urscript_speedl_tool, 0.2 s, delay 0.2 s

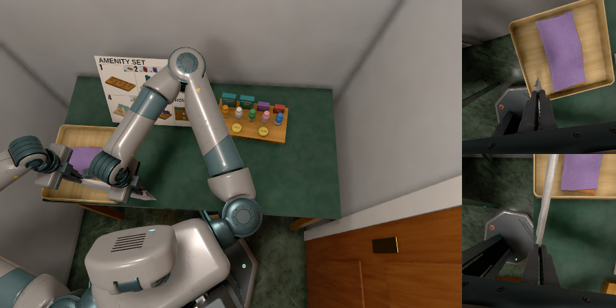R -310 961 215, 1 100 0, 19 0 98, 5. L -527 962 257, 0 100 0, 18 0 98, 5. Base. Camera 1161, 0 94 34, 100 0 0

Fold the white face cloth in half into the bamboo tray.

speedl(in_tool([0.029, 0.017, -0.002, 0.00, 0.00, -0.02]), a=5) # right
rq_move(246) # right
speedl(in_tool([0.027, 0.012, -0.003, 0.00, 0.00, -0.02]), a=5) # left
rq_move(246) # left
set_base([0.000, 0.000, 0.00])
